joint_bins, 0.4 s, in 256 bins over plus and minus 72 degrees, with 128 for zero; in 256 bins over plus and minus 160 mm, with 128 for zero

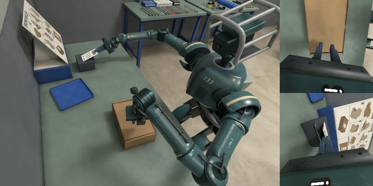R joints 89 72 -95 73 135 -20 -137, 650 -484 114, 91 24 -35, 33 9 94, 0. L joints 88 42 -66 97 101 -101 -35, 465 155 139, -2 -26 -97, -100 5 0, 24. Torso joints 248. Base. Camera 577 539 717, -19 -68 -71, -98 18 9

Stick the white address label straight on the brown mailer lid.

148 126 122 126 104 112 155 0 128 128 128 128 128 128 128 56 127 128 128 128
